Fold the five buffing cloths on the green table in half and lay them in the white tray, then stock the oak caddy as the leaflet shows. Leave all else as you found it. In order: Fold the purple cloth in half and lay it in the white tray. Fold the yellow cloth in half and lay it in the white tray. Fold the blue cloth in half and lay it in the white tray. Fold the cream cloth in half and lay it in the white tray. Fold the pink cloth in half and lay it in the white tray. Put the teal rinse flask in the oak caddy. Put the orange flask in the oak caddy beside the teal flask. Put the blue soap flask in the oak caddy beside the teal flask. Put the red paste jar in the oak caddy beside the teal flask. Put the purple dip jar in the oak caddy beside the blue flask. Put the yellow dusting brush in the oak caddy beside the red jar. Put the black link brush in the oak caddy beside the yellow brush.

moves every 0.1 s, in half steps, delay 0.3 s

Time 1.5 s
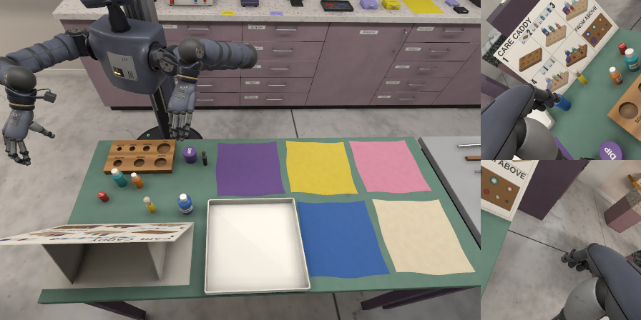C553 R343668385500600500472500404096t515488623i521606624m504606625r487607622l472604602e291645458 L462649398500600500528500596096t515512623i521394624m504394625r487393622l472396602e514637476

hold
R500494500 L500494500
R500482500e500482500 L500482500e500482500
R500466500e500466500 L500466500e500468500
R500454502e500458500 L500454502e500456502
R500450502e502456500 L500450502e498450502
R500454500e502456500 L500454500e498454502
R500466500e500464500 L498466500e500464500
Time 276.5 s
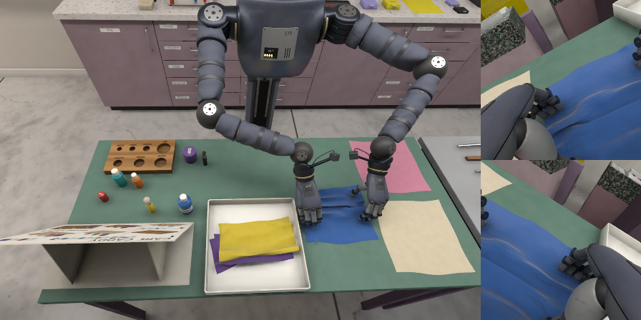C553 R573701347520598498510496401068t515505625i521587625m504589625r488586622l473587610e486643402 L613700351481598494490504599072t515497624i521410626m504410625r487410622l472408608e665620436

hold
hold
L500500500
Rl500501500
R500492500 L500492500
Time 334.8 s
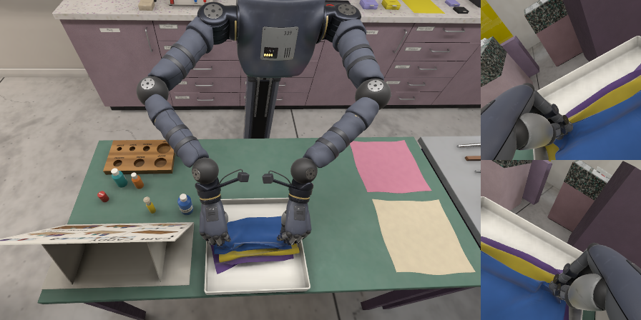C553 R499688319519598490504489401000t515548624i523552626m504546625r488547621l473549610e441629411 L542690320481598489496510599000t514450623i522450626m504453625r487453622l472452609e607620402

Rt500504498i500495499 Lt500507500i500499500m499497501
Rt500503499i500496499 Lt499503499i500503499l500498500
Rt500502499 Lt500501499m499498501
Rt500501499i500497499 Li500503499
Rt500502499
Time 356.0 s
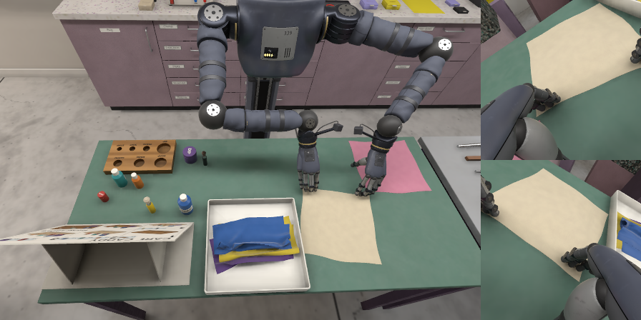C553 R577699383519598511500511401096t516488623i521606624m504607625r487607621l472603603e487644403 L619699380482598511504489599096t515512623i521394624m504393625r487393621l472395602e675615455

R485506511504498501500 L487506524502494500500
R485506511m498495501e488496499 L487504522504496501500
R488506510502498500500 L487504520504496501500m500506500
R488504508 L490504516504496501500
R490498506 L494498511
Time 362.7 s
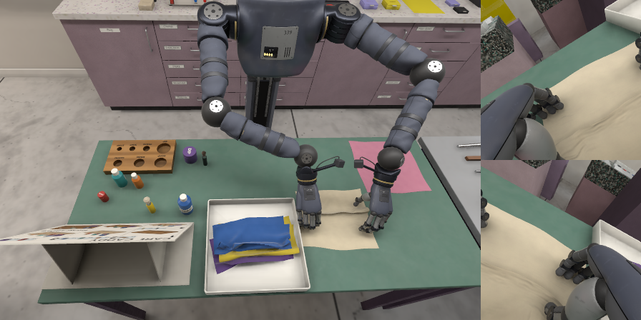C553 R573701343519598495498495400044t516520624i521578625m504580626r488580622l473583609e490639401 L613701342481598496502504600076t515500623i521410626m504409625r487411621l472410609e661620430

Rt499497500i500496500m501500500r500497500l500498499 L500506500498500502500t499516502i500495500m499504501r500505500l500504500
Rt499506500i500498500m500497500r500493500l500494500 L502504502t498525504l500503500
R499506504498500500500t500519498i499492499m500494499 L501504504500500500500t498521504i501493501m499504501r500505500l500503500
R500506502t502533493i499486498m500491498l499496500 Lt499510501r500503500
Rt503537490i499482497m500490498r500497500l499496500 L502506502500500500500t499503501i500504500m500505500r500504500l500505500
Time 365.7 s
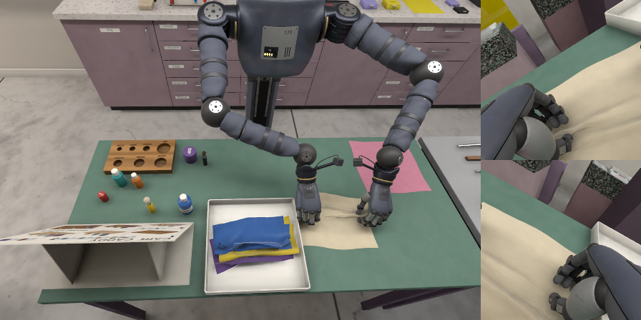C553 R572701343519598491498491400011t516537622i521561625m504565625r487561622l474564609e490640401 L613701342481598492502509600015t516466623i521438624m504435625r487437622l472437609e662622432

Rt500498501i500499500m500499500 Lt502482491r500504499l500503500
Rt501517493i500489496m500494498r500495500l499495500 Lt503480489i499515494m500505498r500505499
Rt503530485i499482493m501490496r500496500 Lt504479489i500517494m501505499r500506499l500503500
Rt504529484i499484493
Rt504522488m500495498 Lt504479488i500518493m501506498r501506499l500502500
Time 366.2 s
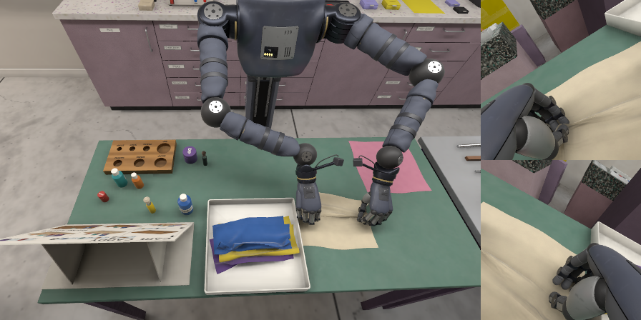C553 R573701343519598491498491400010t516537624i521561625m504563625r487560622l474561609e490640401 L613701342481598492502509600000t516453619i520442624m504443623r487438622l472439609e662622432

Ri500484493m500496499l498499500 Lt503478487i499520492m500507497r501506499l500503500
Rt505519489i501483493r500496499l498498500
Rt505520489i501482493m500495499l499497500
Rt504519489r500495499 Lt502481490i492516493m500506498r500505499l501501500
Rt503516492i497485494 Lt501483491i492514494
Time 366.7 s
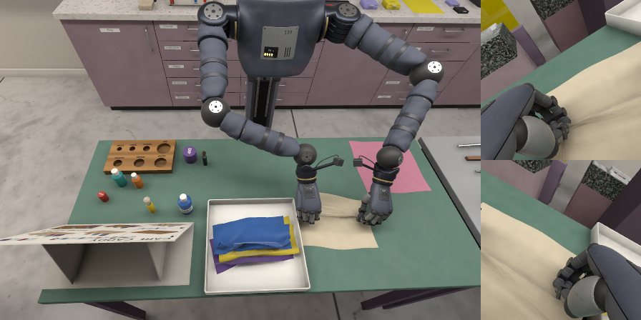C553 R573701343518598491498491400000t515551618i519557624m504555622r487558622l474558609e490640401 L614701342481598492502509600000t517451619i524442625m505444623r487442622l472443609e662622432

Rt503511495i496489496r500496500l498498500 Lt502485493l500501500
Rr500496500 Lt505481489i498520491m501507497r501506497l500501500
Rt505517490i496485493m501493497r501494498l498498500 Lt505479488i497521491m501508497l500501500
R500506502t505519488i497483492m501492497r501493497l498498500 Lm501509496r501505498l500501500
Rr501493497 Li492518492r500502500
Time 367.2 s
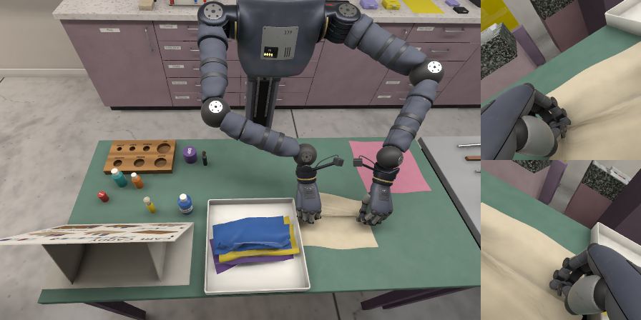C553 R572701343518598491499491400000t515555618i523552624m504555623r487555622l474555609e490640401 L613701342481598492502509600000t515449619i523443625m503444624r487444622l473445609e662622432

Ri501481491r501497499 Lt504479487i495520491m501510496l500501500
Rr501498499 Lr500501500
Rr500499500 Ll500501500
Li498521491r500501500
Li500522490r500501500
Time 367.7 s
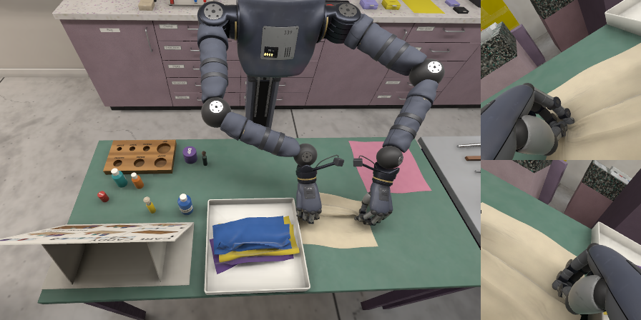C553 R573701343518598491498491400000t513554618i519554625m503555624r488548620l474553609e490640401 L614701342481598492502509600000t516448619i527445625m504443624r488450620l472446609e662622432

Rr500499500 Ll500501500
Lt506479487m502511495r500501500
hold
Rr500501500 Lr500501500
Rr500501501
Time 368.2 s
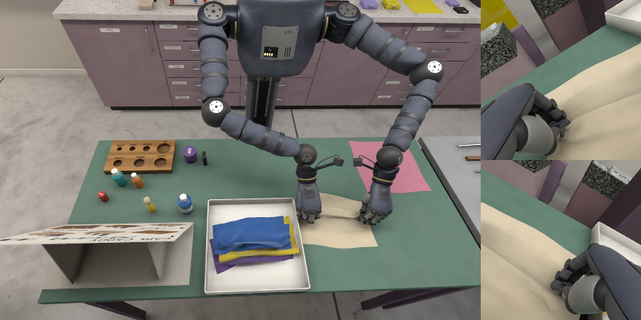C553 R573701343518598491498491400000t513554618i521553624m503555624r488547620l474553609e490640401 L613701342481598492502509600000t513447618i521444626m503443625r488451620l472447609e662622432

Lr500501500
R498502500r500499500 L500504502
R498500500r500501500 L500500502r500501500
R498496500 L498496500
R498490500 L498490500r500501499
R498484500r500499499 L498484502t506481489i499521490r500501500
R498480502r500498499e493486492 L500480502t504488494i499517493m501509497r500500501
R500478502 L500478500t503495498i499512495m501507497r500498501e505488503
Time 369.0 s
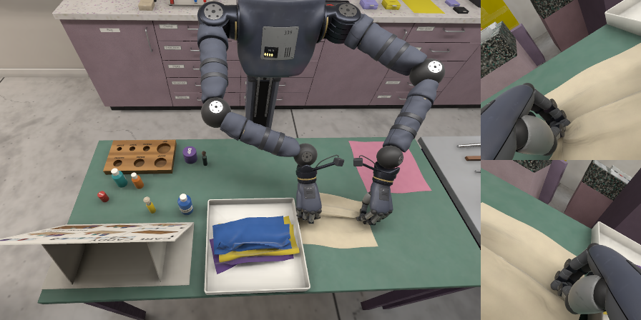C553 R573701343518598491498492400000t513554618i521553624m503555624r488547620l474553609e490640401 L614701342481598492502508600000t513447618i521444626m504443625r488453620l472448609e662621432

R500476498t506518490i498484493r500499500 L502476498t503497499i499511496m500506498r500498501e504484501
R500476498t501488506i501499502m501497502r499505502 L500476500t503496499e504482501
R500476500t500487505 L500474500m501507497
R500476500m500497501 L500476500r500501500
R500478500t499492501i498498499m500500499r500501501 L498478500
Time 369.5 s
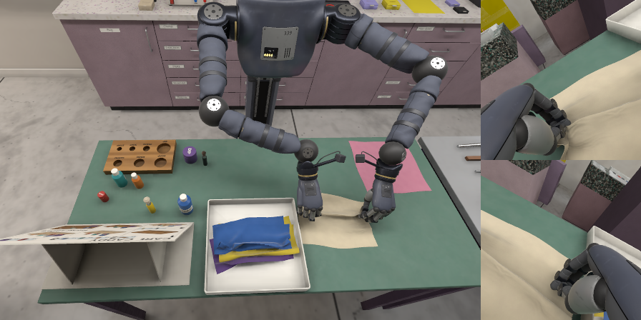C553 R572696343519598491498491400000t514555618i523551624m503555624r488546619l472553609e488637400 L613696342481598492502508600000t514448619i522444626m504442626r488452621l472448609e663619433

R500482502t499494501i500498499 L500484500
R500486500i500499500m500501500 L500488500r500499500
R500492500t499494502 L500492500
Rt499493502i500501501
Rt498493501 Lr500501500
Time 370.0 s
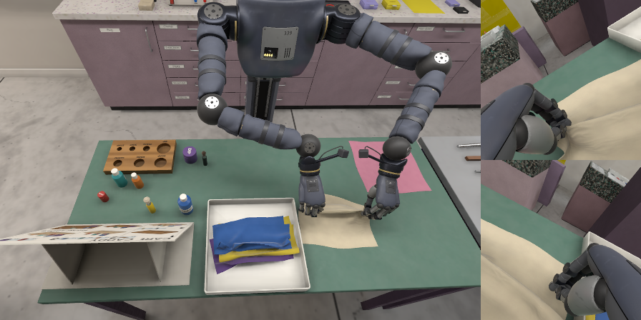C553 R572690343519598491498491400000t514550619i523550625m504551625r487551622l472553609e487634399 L613690342481598492502508600000t514448619i522443626m504442626r488453621l472448609e664615434

Ri501501500 Lr500501500
hold
Rt498494501i501503501m500502501
Rt497494501i501504501 Lr500499500
hold
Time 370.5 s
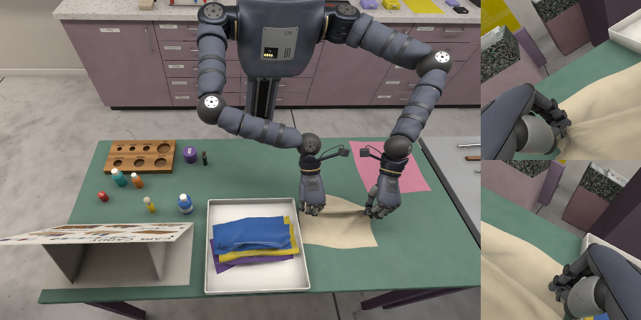C553 R572689343519598491498492400000t514549618i523549625m504550624r487551622l472553609e487634399 L613689342481598492502508600000t514448619i522443626m504442626r488452621l472448609e664615434

Ri501504501
Rt497493501i503508502m499507502r500504501l499504501 L500500502r500501500
R499500504t496473505i503526504m498523505r499517504l496517503 L499504504r500501500
R500500508t494448504i502548501m498544505r498540504l497536500 L499510504
R499500512502498498500t499445500i501550497m501549499r499549499l500541495 L499514506502498500500r500499500
R499500514t502462497i499535495m502534497r501537496l502529493 L499516506t502500500i498508497m500504498r499495501l499497501
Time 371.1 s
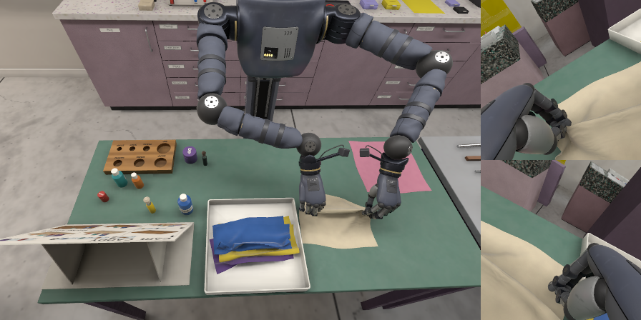C553 R572689343519598491498492400000t514547618i524549625m504550624r487551622l472553609e487634399 L613689342481598492502508600000t514448619i522443626m504442626r488452621l472448609e664615434

R499500514502500500500t504483497i498519495m502516496 L499514506502500500500t501523507i499487502m500485502r498479505l495482503
R499500514502500500500t503496500i497510497r501506498l502508495 L501512506502500500500t501552507i499461501m500464502r498457504l497459498
R499502514504500501500i498506498r501502499 L501512506t502561502i499456498m501459500r499455501l500457494
R499502512t501501501 L501510506502500500500i500465495r502462496
R501500513502500500500t501501501i499501500 L499504506504500499500i500484496m501483497l502485494
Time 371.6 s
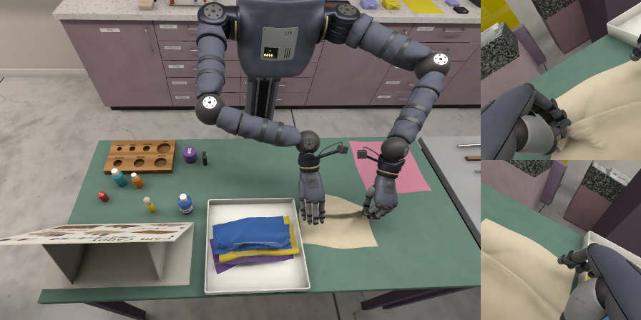C553 R572689346519598493499493400096t512486621i525601626m504605626r487605623l471599605e486634399 L613692344481598493501507600000t513451621i522441627m503439627r487445623l470443611e664617434

R499500514502500498500t501501501 L501502504m500492498l503494497
R499500514504500499500 L499502504502500500500i500499500l502496498
R501500515i499500500e498494498 L499504504504500501500t500501500
R503500513502500500500t501501501i499499500
R501502513504500501500 L502502502502500500500
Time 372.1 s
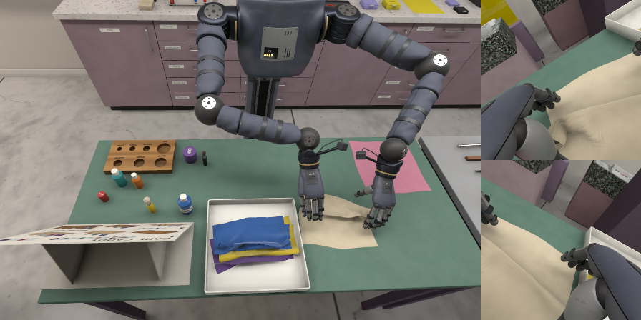C553 R572689350519598495499495400096t514486622i522607624m504606625r488607622l473601604e485635399 L613695345481598496501505600096t515511623i521394624m504395626r488394622l471397603e664617434

R501500515 L501502504502500500500
R500500516502500500500 L501500504504500499500
R500500516504500501500 L499500504
R500502516 L499498504502500500500
R500502520502500498500 L501498506504500501500
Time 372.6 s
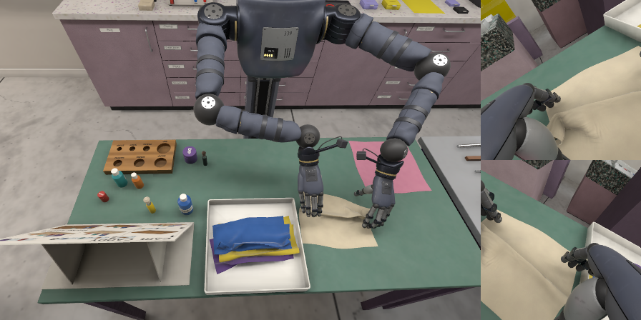C553 R573690354519598498499498400096t515487623i521605624m504606625r488607622l473601604e485635399 L614696346480598498501502600096t515512623i521394624m504394625r488393622l472396603e664617434

R499502524504500499500 L502494509
R500502527 L500490510504500499500
R502502527504500501500 L499486512
R500502529504502501500 L501486515502502500500
R502502529 L503488515504502501500
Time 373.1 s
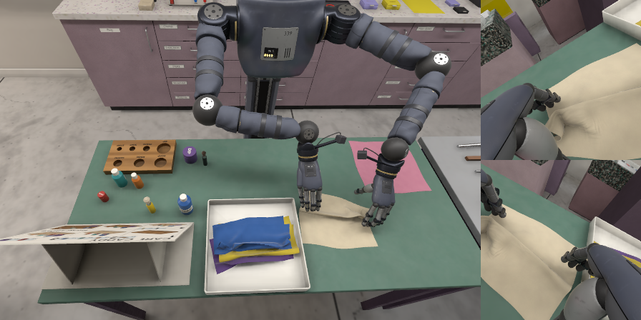C553 R573690358519598500499501400096t515488623i521606624m504606625r488607622l473601604e484636399 L614695348481598501501499600096t515512623i521394624m504394625r488393622l472396603e664616434

R502504527504502501500e500500500 L500490516504502501500e505486505
R504504528e502498500 L502492519504502499500
R505504526504500499500 L502496519
R505504526504500499500 L502500521504502501500
R505504524 L503502525
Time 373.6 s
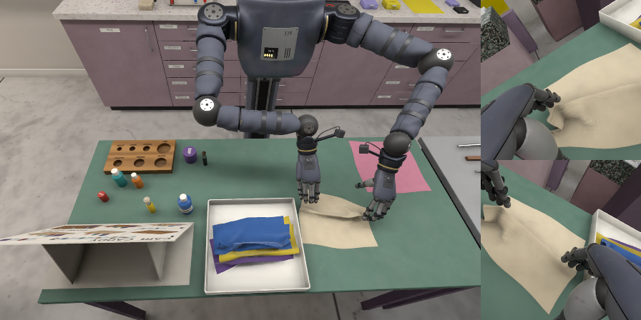C553 R573691367519598504497504400096t515488623i521606624m504606625r488607622l473601604e484637400 L614692352481598505502496600096t515512623i521394624m504394625r488393622l472396603e666613436

R507504524504502501500 L504502528502500498500
R507506524 L503502531504500499500
R507506522502500500500 L503502533504502499500
R505506522504500501500 L503504535
R504506519 L503506533502502500500
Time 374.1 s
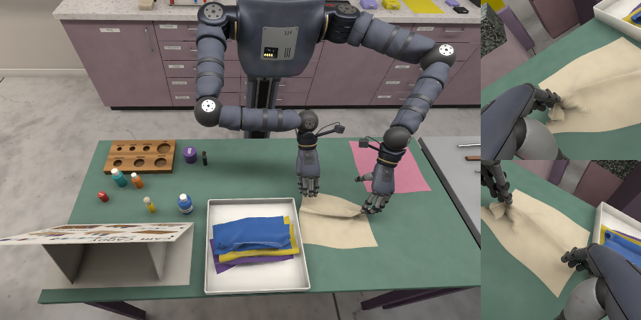C553 R575692374519598507496508400096t515488623i521606624m504606625r488607622l473601604e485639400 L615692358481598508503493600096t515512623i521394624m504394625r488393622l472396603e669612440

R503504515502502500500 L502506527504502501500
R504502511 L502504517
L501502506
R500500500
hold
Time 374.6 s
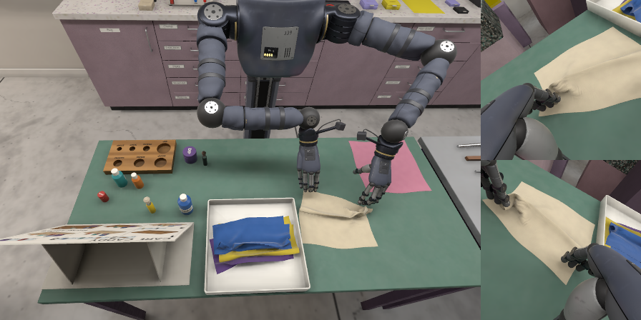C553 R576694379519598509495510401096t515488623i521606624m504606625r488607622l473601604e487641401 L616693367482598511505490599096t515512623i521394624m504394625r488393622l472396603e672612446

hold
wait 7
R502502500 L500502500500504500500
R504504501502500498500 L500504500500508500500
R506506501 L500508500500514500500
R506508501502502500500 L498510500502518498500
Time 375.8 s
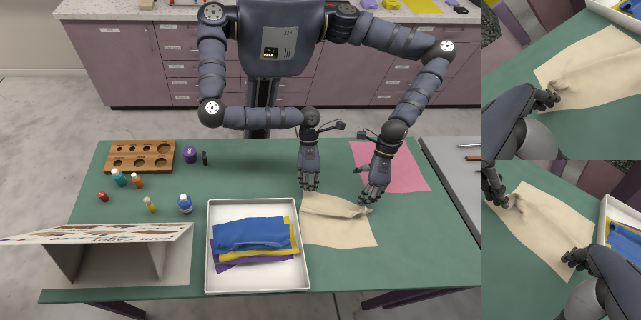C553 R576694380519598509495510401096t515488623i521606624m504606625r488607622l473601604e487641401 L616693368482598511505489599096t515512623i521394624m504394625r488393622l472396603e672612446

R508508502 L498510500502520498500
R508508502 L500508500502518500500
R506506501 L500508500500514500500
R504506501500502500500e504498499 L500506500500510500500
R502510500e504498499 L500510502500506500500
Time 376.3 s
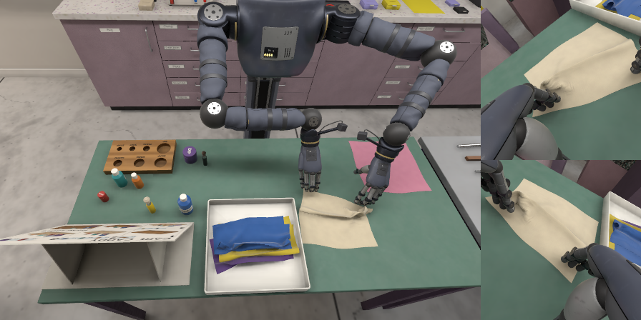C553 R578695380519598510494512401096t515488623i521606624m504606625r488607622l473601604e489642402 L616695368484598515518488598096t515512623i521394624m504394625r488393622l472396603e671612444

R502514500 L500516502
R500516502 L500516500
R498514502 L500512500
R497508503 L499508506
R496506507502498500500 L497506514
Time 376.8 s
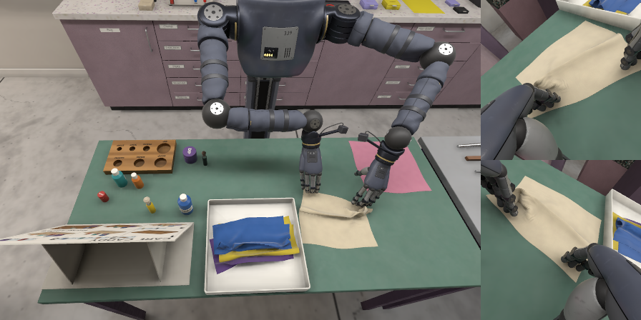C553 R579698380519598510494512401096t515488623i521606624m504606625r488607622l473601604e490642402 L616698368485598516526488596096t515512623i521394624m504394625r488393622l472396603e670614444

R496504509 L498506520e503494505
R495504511 L497504522502498500500
R493504515 L496504526m501505501
R492504517502498498500m498495501 L496504530m501506502
R494504519m498494502 L495504534504498499500m501507502
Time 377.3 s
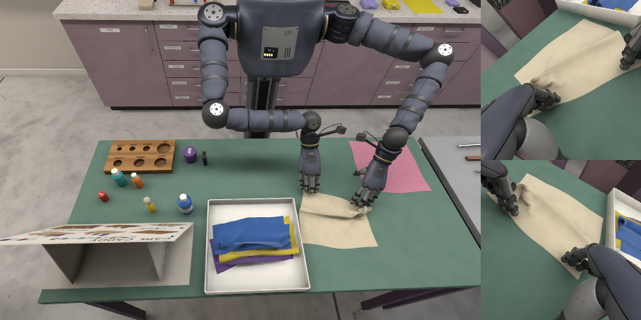C553 R579699381519598510495511401096t515488623i521606624m505609624r488607622l473601604e490643403 L616699370485598515526489596096t515512623i521394624m503389624r488393622l472396603e671614444

R494504519502498500500m498493502 L497504534
R492504519m498492502 L497504534504498501500m500508502
R491504521504498501500m498492502 L496504536502498500500
R491504521504498501500m498492501 L496506536502496498500m500508501
R493504521504498501500m498492501 L496506536
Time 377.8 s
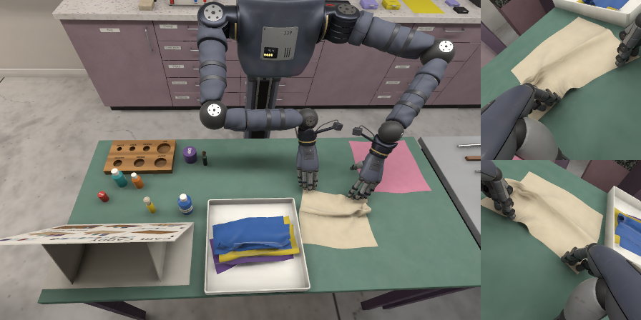C553 R577699385520598510496511401096t515487623i521606624m505610625r488607622l473601604e488644403 L615699377485598515525489596096t515512623i521394624m504390625r488393622l472396603e673613449

R493506521504498501500m499492501 L496504536504498501500m500508501
R493504521502498500500 L497504534504498501500
R493504521502498500500 L497504532
R492504519e494498499 L495504532504498499500
R493504515504498501500 L496504530m500505501
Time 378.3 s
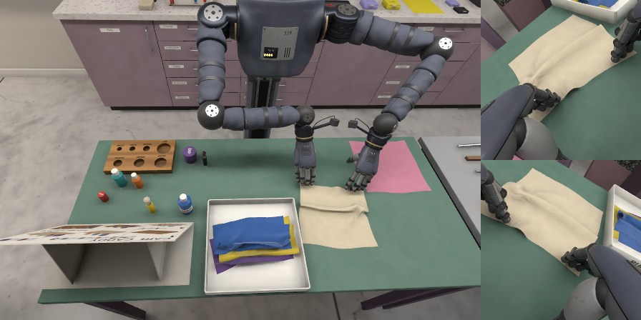C553 R576699390519598511498511401096t515488623i521606624m503607625r488607622l473601604e486645403 L614699385484598514522489597096t515512623i521394624m504394625r488393622l472396603e676614455

R495504513 L496504526504498501500
R495504513 L497504522m499505501
R495504511m500495502 L498504518502498500500m499504501
R496498507 L499498512
R499490506502498500500m500496501 L501490506m500504501
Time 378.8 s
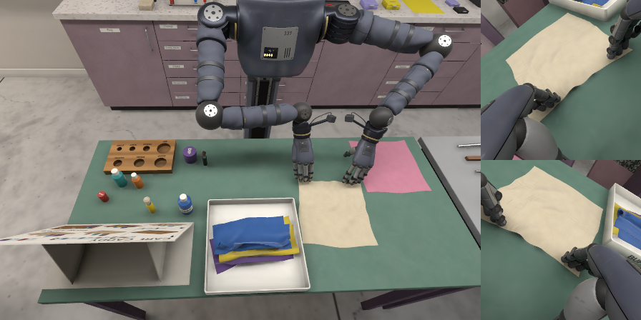C553 R574699394519598511500511401096t515488623i521606624m504605625r488607622l473601604e485645403 L613699392484598514521489597096t515512623i521394624m504395625r488393622l472396603e677614460

R499484504500498500500 L500484502
R500482502498500500500m500503499 L500480502498500500500m500497500
R500488500m500505499 Lm500496499
hold
hold
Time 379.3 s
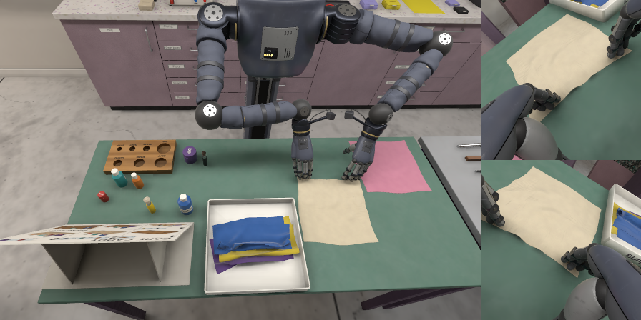C553 R574697395518598511501511401096t515488623i521606624m504601626r488607622l473602604e484644403 L613697395484598515520488597096t515512623i521394624m504398626r488393622l472396603e678614462

R500500500
hold
R499498496 L501496496500498500500
R498496489498500500500 L500494490
R495492478 L503492478498496502500
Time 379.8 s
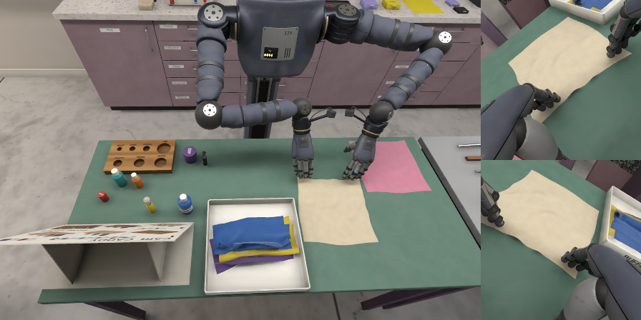C553 R574696395518598511501511401096t515488623i521606624m504606626r488607622l473602604e484644403 L613696395484598514520489597096t515512623i521394624m504394625r488393622l472396603e678613463

R493490466498502500500 L505488466498492502500
R493490456498502500500e492482492 L505490458498490500500e493494474
R495494450498502500500 L505494450498490500500
R496496442496502499500 L502496443496490499500
R497498438496502499500 L501500439496488499500
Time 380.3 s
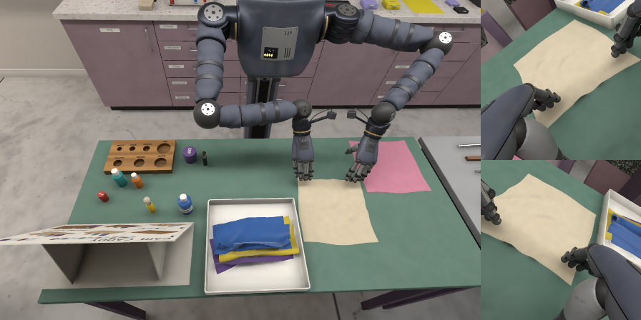C553 R573694391519598509500510400096t515488623i521606624m504606626r488607622l473602604e483643402 L613694390483598512516490598096t515512623i521394624m504394625r488393622l472396603e678613461

R498500436 L502500435496488501500
R500500436496502501500e506484493 L502500435496490501500
R501498439 L501500439498492500500
R502500445 L500500445498494500500
R500504453 L500502453e481500465
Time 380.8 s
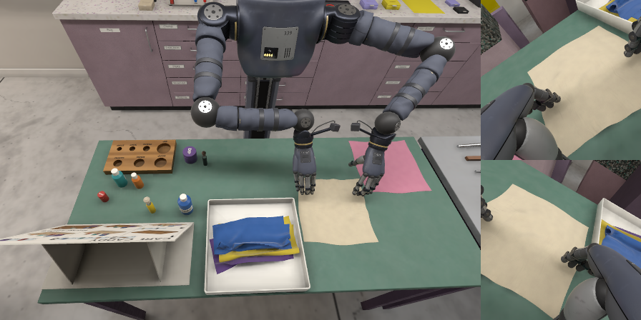C553 R572694374519598507499507400096t515488623i521606624m504606626r488607622l473602604e482639401 L614693374482598508506493600096t515512623i521394624m504394625r488393622l472396603e674614451

R501504459 L501506459e482500469
R501508467 L501508467e485500474
R501510476 L501510476
R501508484 L501506484
R500504492 L500504492
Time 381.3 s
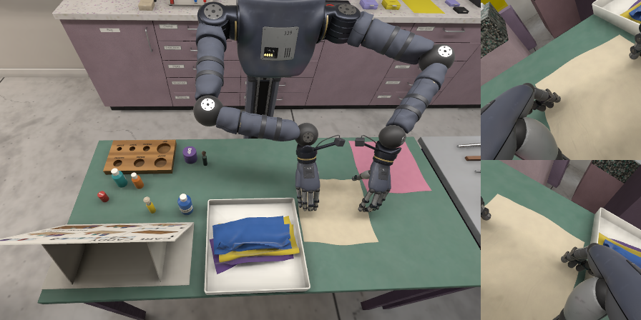C553 R572694360519598505498506400096t515488623i521606624m504606626r488607622l473602604e485637400 L614694360481598506502494600096t515512623i521394624m504394625r488393622l472396603e669614441

R500502498 L500502498
R500500500
hold
hold
R498508498 L500508498
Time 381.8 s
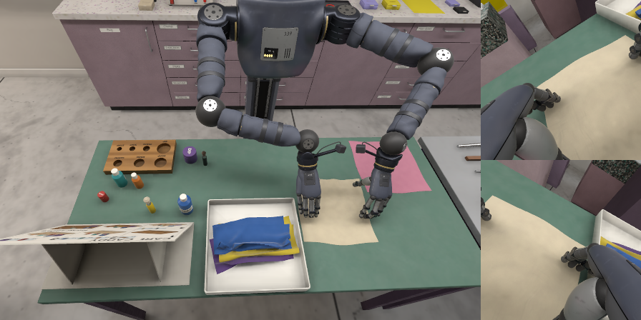C553 R573696356519598505498506400096t515488623i521606624m504606626r488607622l473602604e486637400 L614696356481598506502494600096t515512623i521394624m504394625r488393622l472396603e667615438

R499514496 L499514496
R499516494 L499518494
R499516494 L499518494
R501516496 L501514496
R502512500 L500510498
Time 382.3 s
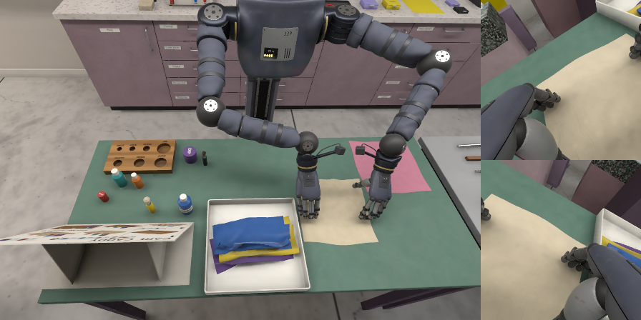C553 R573698355519598505498506400096t515488623i521606624m504606626r488607622l473602604e486638400 L614698355481598506502495600096t515512623i521394624m504394625r488393622l472396603e666616437

R501506504 L499506504m500499500
R501506506 L499506506
R500506508 L500506508
R499506512 L499506512m501500501
R499504514m501497501e498498500 L499504514m501502501
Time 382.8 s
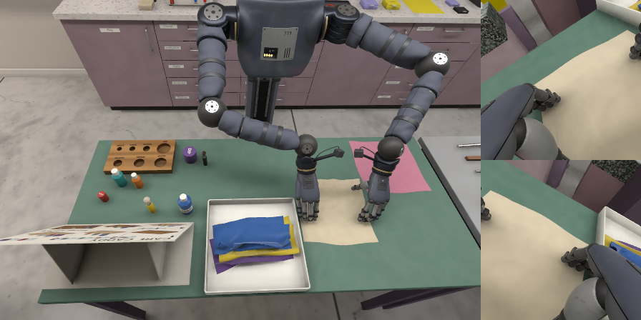C553 R573700355519598504498505400096t515488623i521606624m504608625r488607622l473602604e487640401 L614700354481598505502495600096t515512623i521394624m503393625r488393622l472396603e665617436

R499504516m500495501e496496499 L499504516
R500504516m500493501 L499504516m500506501
R499504514m500492501 L499504514m500507501
R499504512 L499504512
R498502510m499493502 L500504510m500507502
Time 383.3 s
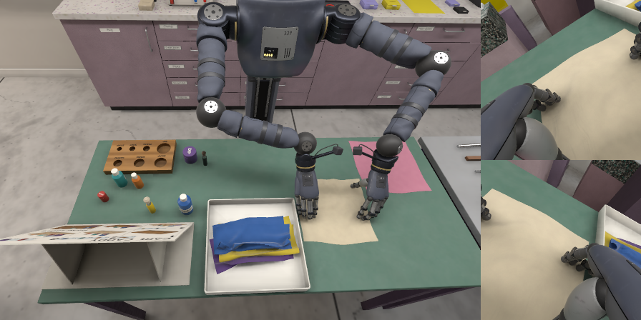C553 R573701358519598504498504400096t515488623i521606624m505611624r488607622l473602604e486640401 L614700357481598505502496600096t515512623i521394624m505389625r488393622l472396603e667617438

R499500506m499493502 L500500508m499507502
R500496502m499493502 L499496506m499507502
R500494502 L500494502m499506501
R500492502 L500492500
Rm500503499 Lm500498499
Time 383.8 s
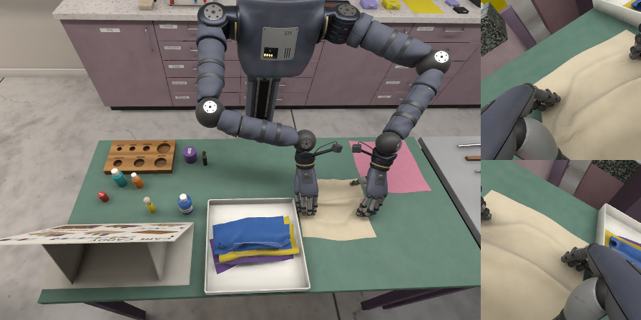C553 R573700360519598504498505400096t515488623i521606624m504606625r488607622l473602604e485640401 L614700359481598505502495600096t515512623i521394624m504394626r488393622l472396603e668617440

Rm500505499 Lm500496499
Lm500496499
hold
hold
R500504500 L500504500
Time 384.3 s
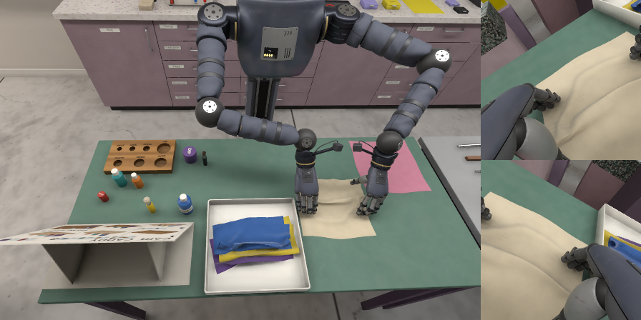C553 R573699360519598505498506400096t515488623i521606624m504605626r488607622l473602604e485639401 L614699359481598506502495600096t515512623i521394624m504395625r488393622l472396603e668617440

R500510500 L500510500
R500510500 L500510500
R500506498 L500506500
R499506494 L499506496
R500506490m500501500 L501506488
R501506484 L501506484m501498500
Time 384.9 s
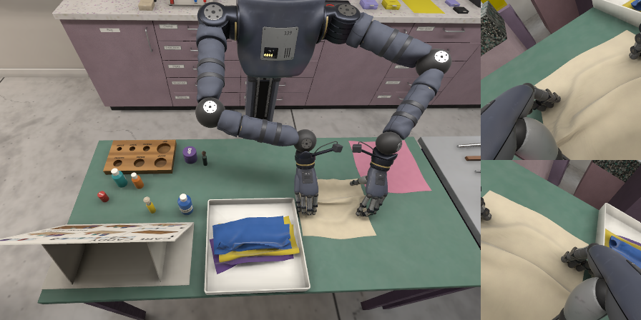C553 R573700360519598505498505400096t515488623i521606624m504606625r488607622l473602603e486640401 L614700359481598505502495600096t515512623i521394624m504394625r488393622l472396603e668617439

R500506482m500504499 L500506482
R500506480m500505499 L502506482m500495500
R500506480m500507499 L502506482m500494500
R500506484m500507500 L501506486
R501504488m500507500 L501506488m499493500
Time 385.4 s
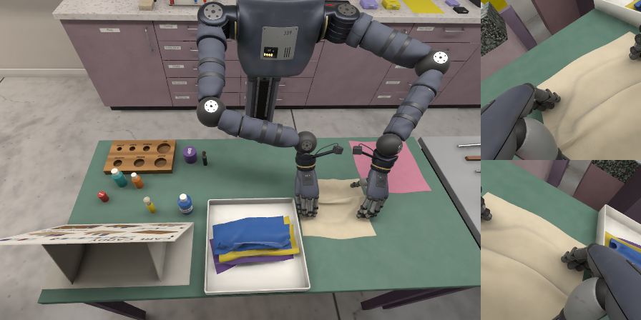C553 R573700357519598504498505400096t515488623i521606624m504602625r488607622l473602603e486640401 L614700357481598505502495600096t515512623i521394624m505397625r488393622l472396603e666618438

R500500492m500507500 L502502492
R499496494 L501496494
R500492490 L500492490m499496499
R501490486m500499500 L500490484m499500500
R501494484m500496500 L500494480m500503500
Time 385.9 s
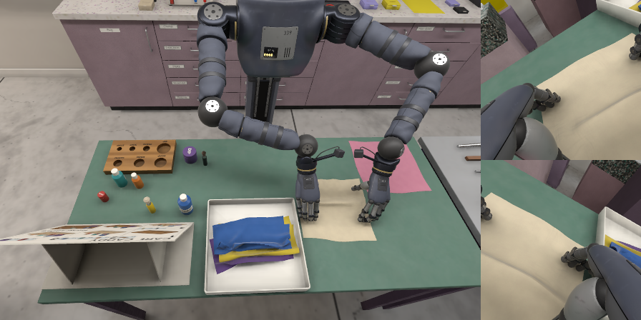C553 R573700354519598505498505400096t515488623i521606624m504608625r488607622l473602603e487640401 L614700354481598505502495600096t515512623i521394624m504393626r488393622l472396603e665618436

R500500482 L501502478m500504500e487496483
R499508485 L501510484e489498485
R501514494l499502499 L499514494
R500510502 L499510504
R500506508 L500506508
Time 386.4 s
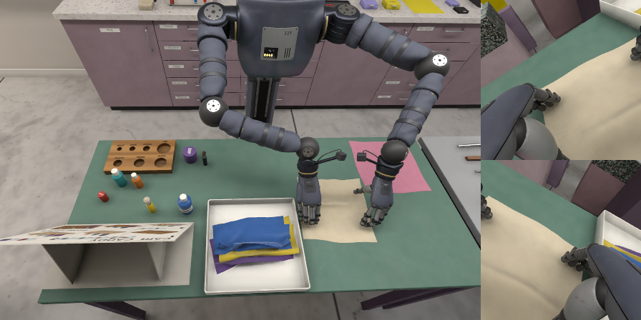C553 R573699350519598505498506400096t515488623i521606624m504607625r488607622l473602603e489638400 L615699349481598506502495600096t515512623i521394624m504392625r488393622l472396603e663617433

R500506510e496498499 L500506510m501501501
R499504512m500497501e494496499 L499506512
R499504514 L499506514m501504501
R499504514m499494502 L499504516m500506501
R499504516m499493502 L498504518m500507501
